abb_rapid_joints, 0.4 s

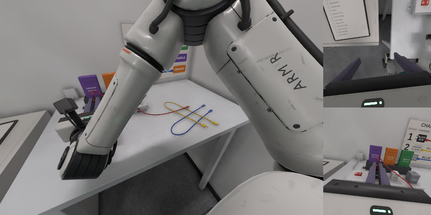R joints 134 -7 -131 115 -137 88 141, 566 -20 85, 99 -12 -7, -12 -99 -1, 10. L joints 139 51 -106 95 -57 110 -134, 400 280 135, 0 0 -100, 0 -100 0, 128. Torso joints 152. Base. Head -32 34. Camera 145 -47 290, 70 -44 -56, -53 -85 0
T_ROB_R: MoveAbsJ [133.8,-7.4,-131.0,114.6,-136.5,88.3,141.3], vmax, fine, tool0;
T_ROB_R: g_MoveTo 10.4;
T_ROB_L: MoveAbsJ [138.7,50.6,-105.8,94.9,-57.4,109.7,-134.3], vmax, fine, tool0;
T_ROB_L: g_MoveTo 128.0;
Set_torso [152.2];
Set_base [0.0,0.0,0.0];
Set_head [-32.0,34.0];

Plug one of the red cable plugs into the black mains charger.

T_ROB_R: MoveAbsJ [133.8,-7.3,-131.1,114.6,-136.9,88.1,141.4], vmax, fine, tool0;
T_ROB_R: g_MoveTo 24.4;
T_ROB_L: MoveAbsJ [138.8,50.6,-105.8,94.9,-57.4,109.7,-134.2], vmax, fine, tool0;
